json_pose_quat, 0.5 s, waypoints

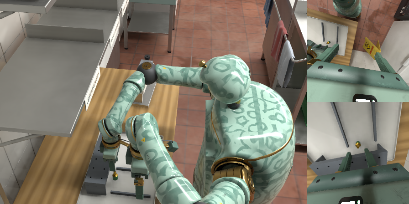R 472 -12 100, 0 -1 -100, 1 100 -1, 40. L 323 231 352, 0 1 -100, 0 100 1, 110. Base. Camera 233 870 1221, 7 -75 -66, -99 -11 2
{"right": {"position": [0.472, -0.012, 0.100], "rotation": [0.000, -0.003, -1.000, 0.004], "gripper": 0.040}, "left": {"position": [0.323, 0.231, 0.352], "rotation": [0.000, 0.001, -1.000, -0.003], "gripper": 0.110}, "base": [0.000, 0.000, 0.000]}

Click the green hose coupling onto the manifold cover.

{"right": {"position": [0.473, -0.012, 0.023], "rotation": [-0.003, -0.003, -1.000, -0.001]}, "left": {"position": [0.323, 0.230, 0.352]}}
